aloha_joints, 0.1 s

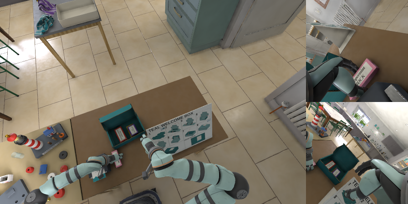R joints 101 103 -49 134 121 -89 78, 420 -243 1132, 13 3 -99, 97 20 14, 52, tips 13 7 104, 17 72 105, 3 72 105. L joints 82 40 -79 101 85 -55 9, 479 -22 797, 15 9 -99, -10 99 7, 53, tips 13 -7 105, 18 -72 105, 3 -72 105. Torso joints 181. Base. Camera 263 -248 1878, 44 -11 -89, -32 -95 -4
[1.435, 0.697, -1.374, 1.771, 1.481, -0.954, 0.161, 0.65, 0.013, -0.007, 0.105, 0.018, -0.072, 0.105, 0.003, -0.072, 0.105, 1.763, 1.801, -0.849, 2.340, 2.114, -1.550, 1.358, 0.65, 0.013, 0.007, 0.104, 0.017, 0.072, 0.105, 0.003, 0.072, 0.105, 0.181, 0.000, 0.000, 0.000]

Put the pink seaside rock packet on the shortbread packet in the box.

[1.435, 0.700, -1.374, 1.776, 1.479, -0.955, 0.165, 0.57, 0.013, -0.012, 0.105, 0.018, -0.067, 0.105, 0.003, -0.067, 0.105, 1.763, 1.801, -0.849, 2.340, 2.113, -1.550, 1.358, 0.65, 0.013, 0.007, 0.104, 0.017, 0.072, 0.105, 0.003, 0.072, 0.105, 0.181, 0.000, 0.000, 0.000]
